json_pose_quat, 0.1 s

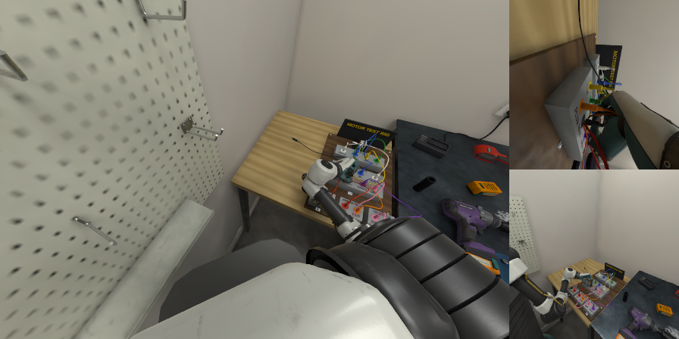R 277 -564 66, -51 -63 -59, 72 -68 9, 0, tips 15 36 107, 18 56 110, 7 45 63, -10 43 56, -22 42 51. Base. Head -22 53. Camera 59 -32 666, 55 -22 -81, -37 -93 0
{"arm": {"position": [0.277, -0.564, 0.066], "rotation": [0.218, 0.826, 0.333, -0.399], "gripper": 0.000, "thumb": [0.015, 0.036, 0.107], "index": [0.018, 0.056, 0.110], "middle": [0.007, 0.045, 0.063], "ring": [-0.010, 0.043, 0.056], "little": [-0.022, 0.042, 0.051]}, "base": [0.000, 0.000, 0.000], "head": [-0.382, 0.931]}

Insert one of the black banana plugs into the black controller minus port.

{"arm": {"position": [0.276, -0.563, 0.061], "rotation": [0.211, 0.831, 0.323, -0.401], "thumb": [0.021, 0.061, 0.089], "index": [0.024, 0.031, 0.089], "middle": [0.007, 0.044, 0.063], "ring": [-0.010, 0.042, 0.056]}}
